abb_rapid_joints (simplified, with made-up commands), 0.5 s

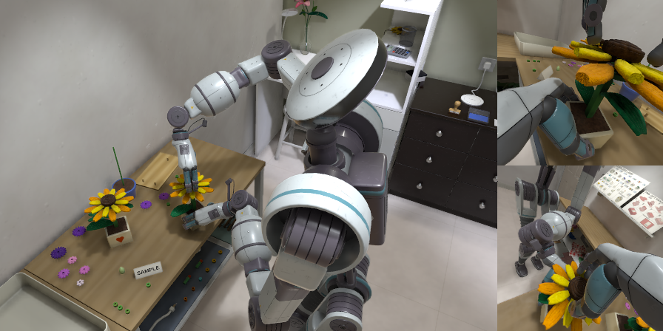R joints 106 56 -114 103 -52 63 90, 554 -226 228, 0 1 -100, -48 88 1, 65, tips 21 15 153, 33 100 155, 9 101 155. L joints 22 -2 -61 95 -48 -85 134, 545 -214 48, 63 -38 -67, -52 -85 0, 85, tips 22 -2 153, 30 -108 155, 6 -108 154. Torso joints 546. Base. Camera -23 796 1271, 24 -73 -64, -95 -31 0
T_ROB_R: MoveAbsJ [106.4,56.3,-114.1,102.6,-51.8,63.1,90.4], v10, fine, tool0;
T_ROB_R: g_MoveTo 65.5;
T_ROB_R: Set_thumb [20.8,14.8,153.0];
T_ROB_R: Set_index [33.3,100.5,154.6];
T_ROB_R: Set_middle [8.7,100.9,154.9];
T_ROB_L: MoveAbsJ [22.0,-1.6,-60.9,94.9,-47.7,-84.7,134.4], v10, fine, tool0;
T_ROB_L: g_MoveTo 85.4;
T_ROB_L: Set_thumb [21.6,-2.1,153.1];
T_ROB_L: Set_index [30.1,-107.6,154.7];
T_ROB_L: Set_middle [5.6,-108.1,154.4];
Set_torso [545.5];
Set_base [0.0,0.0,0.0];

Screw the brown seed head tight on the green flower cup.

T_ROB_R: MoveAbsJ [105.3,50.7,-112.7,98.0,-52.5,76.7,74.0], v50, fine, tool0;
T_ROB_R: g_MoveTo 65.4;
T_ROB_R: Set_thumb [20.8,15.1,153.0];
T_ROB_R: Set_index [33.2,100.3,154.6];
T_ROB_R: Set_middle [9.1,100.9,155.0];
T_ROB_L: MoveAbsJ [22.0,-1.6,-60.9,94.8,-47.6,-84.5,134.6], v10, fine, tool0;
T_ROB_L: g_MoveTo 70.8;
T_ROB_L: Set_thumb [21.4,-15.3,154.0];
T_ROB_L: Set_index [29.9,-98.9,154.7];
T_ROB_L: Set_middle [5.8,-102.8,154.0];
Set_base [0.0,0.1,0.0];
